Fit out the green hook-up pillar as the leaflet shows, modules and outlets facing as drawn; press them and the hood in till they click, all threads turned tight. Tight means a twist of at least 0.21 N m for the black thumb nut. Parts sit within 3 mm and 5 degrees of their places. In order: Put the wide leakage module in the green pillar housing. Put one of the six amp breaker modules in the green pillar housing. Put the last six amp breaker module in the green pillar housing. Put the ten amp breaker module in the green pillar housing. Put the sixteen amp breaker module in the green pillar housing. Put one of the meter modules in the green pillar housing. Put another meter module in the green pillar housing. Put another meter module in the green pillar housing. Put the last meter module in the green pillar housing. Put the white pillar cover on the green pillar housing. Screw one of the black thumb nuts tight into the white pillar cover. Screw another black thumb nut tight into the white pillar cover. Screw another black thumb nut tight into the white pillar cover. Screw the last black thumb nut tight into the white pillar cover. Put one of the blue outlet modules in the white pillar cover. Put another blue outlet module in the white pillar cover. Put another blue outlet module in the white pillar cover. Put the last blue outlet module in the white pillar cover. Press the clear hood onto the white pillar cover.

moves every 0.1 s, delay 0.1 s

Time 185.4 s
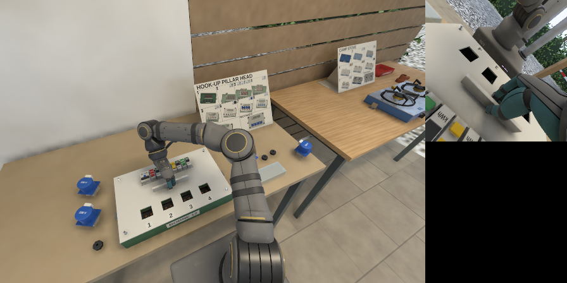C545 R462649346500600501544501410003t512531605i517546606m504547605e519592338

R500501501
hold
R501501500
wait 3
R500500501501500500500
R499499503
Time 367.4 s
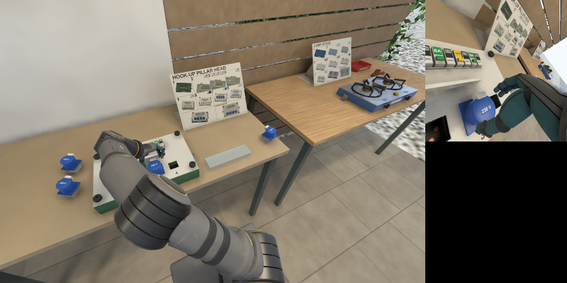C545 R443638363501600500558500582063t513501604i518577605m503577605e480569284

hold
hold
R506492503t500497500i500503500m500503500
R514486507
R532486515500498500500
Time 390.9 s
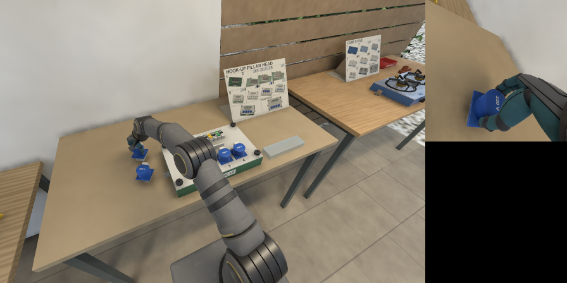C545 R415654392500600500417500556044t513509605i518566605m504566605e491587325

R501455500
R503442500500499500500
R513438497500496500500
R525441494500492500500t501528494i499481496m500489498
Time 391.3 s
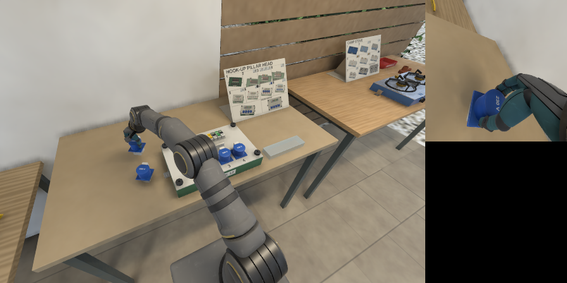C545 R415640392500600500417500555044t513509604i518566605m504566605e491583323

R541452490500490500500t502532492i499478495m500488497
R553464487499489500500t502535491i499476494m500487497
R562476485499488500500
R566484483499488500500
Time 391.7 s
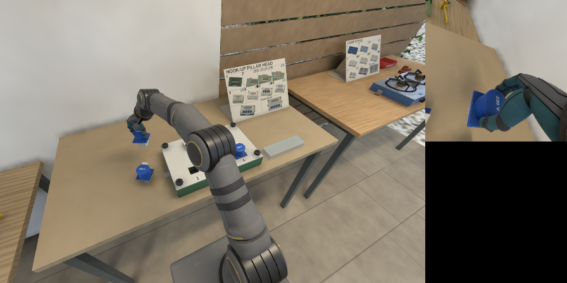C545 R430624389500600500411500545044t512510604i518566605m503566605e504570319

R568491483500488500500
R568495482500488500500
R568498482500488500500
R568499482499488500500
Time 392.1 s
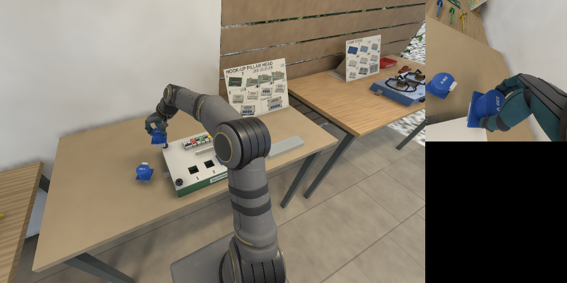C545 R449622384499600501406499535044t512509605i518566605m503566605e515562314

R569500483499488499500
R568500483499489499500
R568502483499489499500
R568505483499488500500
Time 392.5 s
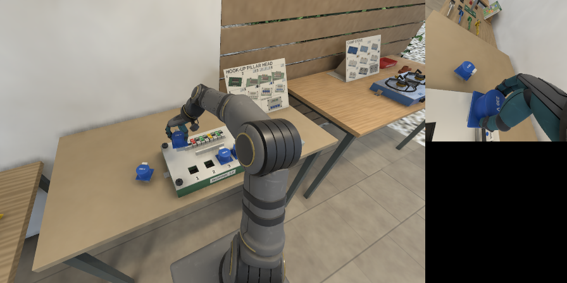C545 R470622379500600501403500523044t511509605i518566605m503566605e524557306

R567511483499488500500t504535491
R563517484499489500500
R549523488499490500500
R534525492499492500500
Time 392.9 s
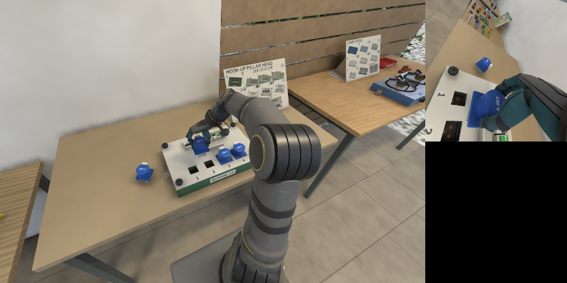C545 R490625374500600500401500510044t512509605i518566605m503566605e529555301

R518520496
hold
hold
R501501500
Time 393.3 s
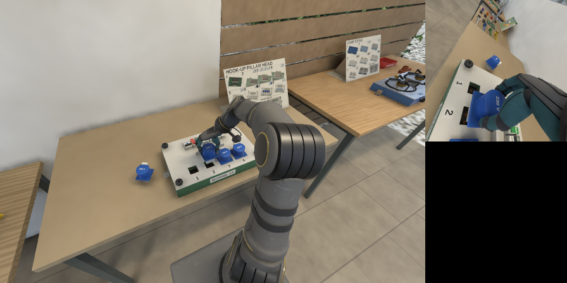C545 R497631372500600499400500505044t512509605i518566605m503566605e531556302

hold
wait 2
R500506500501500500500
R499512500
R499516500
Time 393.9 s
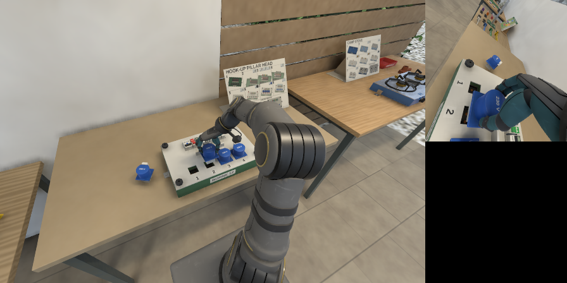C545 R497632372500600500400500505044t512509605i518566605m503566605e531556302

R499514500501501499500
R500510500
hold
hold
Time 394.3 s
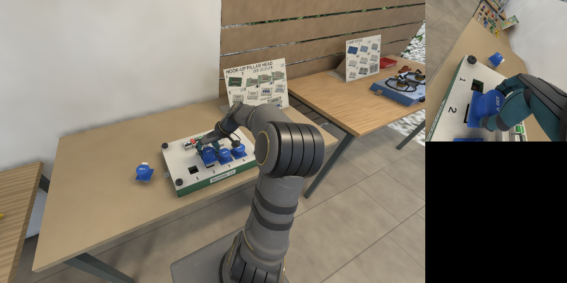C545 R497637372500600501400500505044t512509605i518566605m503566605e532556303

hold
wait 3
R500500500500500501500
R500503500
R500505500t505535490m502487496
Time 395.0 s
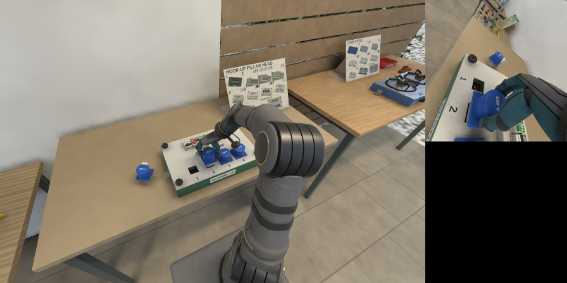C545 R497637372500600501400500505044t512509605i518566605m503566605e532556303

R500507500
R500507501
R500507500
R500507500
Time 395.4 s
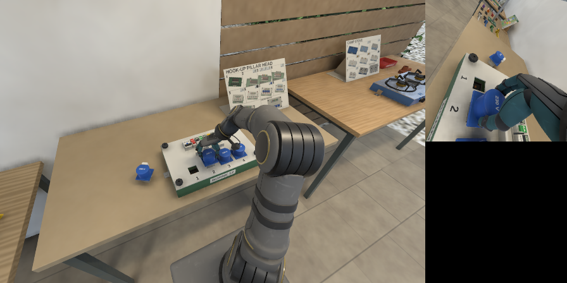C545 R497639372500600501400500505044t514509605i519566605m505566605e532557304

R500507500
R500508501
R500508501
R500507500
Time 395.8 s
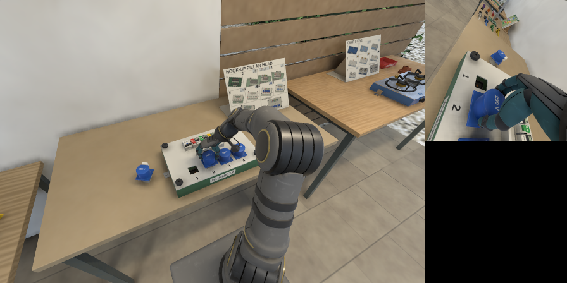C545 R497642372500600501400500505044t514509605i519566605m505566605e532557305

R500507500
R500507500
R500508500
R500506500
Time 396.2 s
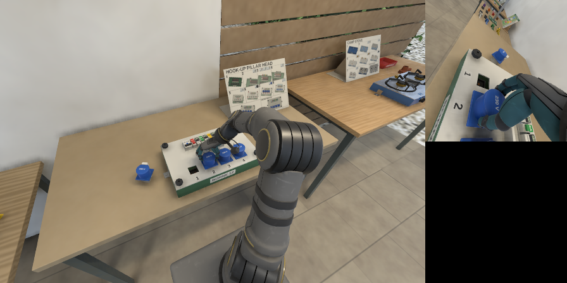C545 R497644372500600501400500505044t514509605i519566605m505566605e533558307

hold
Rt502535491i498477494m500488497
hold
R500500500
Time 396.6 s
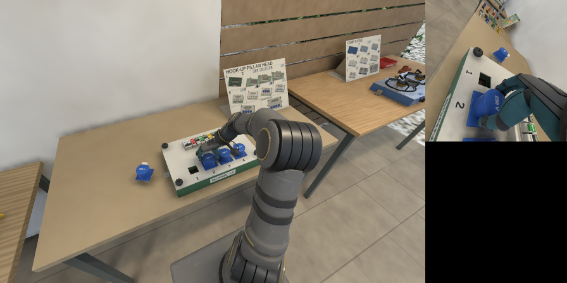C545 R497646372500600501400500505044t514509605i519566605m505566605e533558307

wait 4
R499500500
hold
hold
R500502500
R500505500
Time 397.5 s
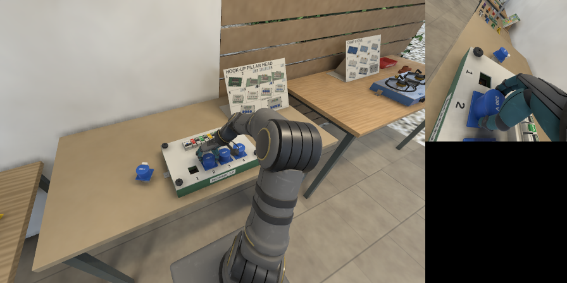C545 R496646372500600501400500505044t513509605i518566605m504566605e533558307

R500508500
R500509500
R500510500
R500511500
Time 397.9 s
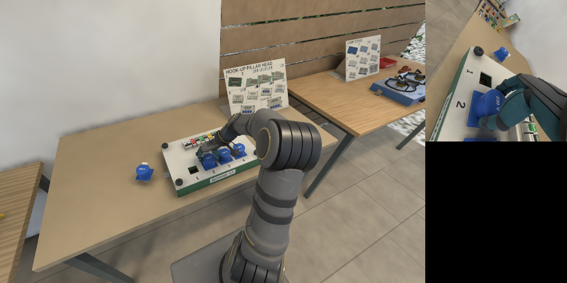C545 R496647372500600501400500505044t513509605i518565605m504565605e533559308

R499511500
hold
R499510500499500500500
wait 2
R500506500
R500502500
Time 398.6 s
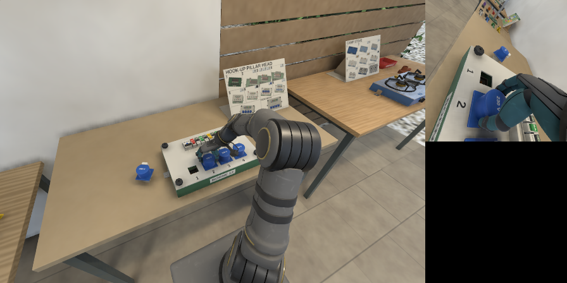C545 R496647373500600501400500506044t513509605i518565605m504565604e533559309

R500500500
R500498500
R500498500
hold
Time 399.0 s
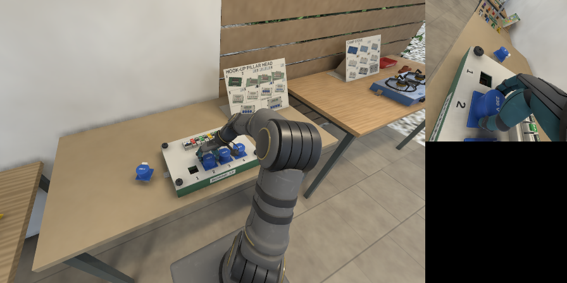C545 R496647372500600501400500506044t513509605i518565605m504565605e533559308

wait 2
R500500500t501519497i499488498m500494499
R500501500t500499500i500499500m500499500
Ri500501500m500501500
R500501500t500499500i500502500m500502500
Rt500499500i500502500m500503500
R500499500t500498500i500503500m500503500
R500495500t500494500i500508500m500508500
R500489500i500509500m500508500
